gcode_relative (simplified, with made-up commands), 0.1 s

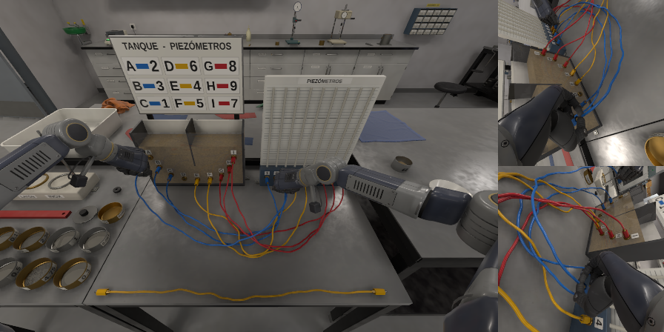R 598 -131 73, 40 -10 -91, 22 98 -2, 0, tips 19 38 106, 20 49 107, 7 45 63, -10 43 56, -22 42 51. L 590 379 168, 38 30 -88, -21 95 24, 0, tips 16 -38 106, 20 -53 108, 7 -43 70, -10 -41 62, -21 -39 57. Base. Head 0 41. Camera 118 1 624, 75 0 -66, 0 -100 0

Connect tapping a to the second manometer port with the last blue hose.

T1 G91 G1 X8.4 Y4.9 Z-6.3 A1.2 B-0.6 C2.1 S0.0
T2 G91 G1 X11.1 Y0.9 Z-2.5 A-0.9 B-0.9 C-2.1 S0.0
